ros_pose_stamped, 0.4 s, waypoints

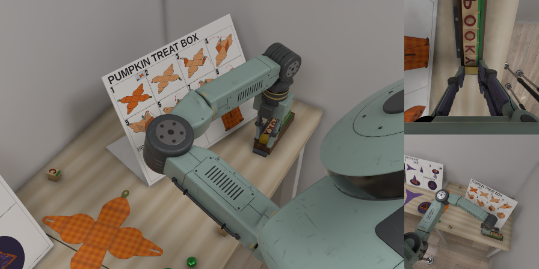R 638 -256 53, 7 3 -100, -92 -39 -7, 26. Base. Camera -75 479 1021, 58 -43 -69, -59 -80 0
pose: {position: {x: 0.6379, y: -0.2564, z: 0.0526}, orientation: {x: -0.835, y: 0.550, z: -0.020, w: 0.030}}
gripper: {position: 0.0265}
base: {forward: 0.0000, left: 0.0000, turn_left: 0.000}

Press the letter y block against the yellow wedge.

pose: {position: {x: 0.6413, y: -0.2547, z: 0.0433}, orientation: {x: -0.835, y: 0.550, z: -0.002, w: 0.003}}
gripper: {position: 0.0168}
base: {forward: -0.0001, left: -0.0001, turn_left: 0.000}
